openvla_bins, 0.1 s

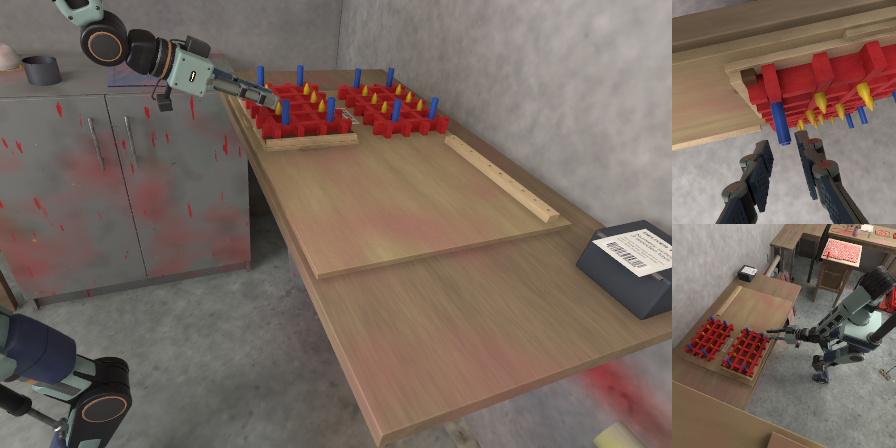R -141 -251 819, 78 14 61, -45 -56 70, 28. Base. Camera 1273, 10 -80 -59

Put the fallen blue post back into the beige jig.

125 119 119 128 128 128 109 128 128 128
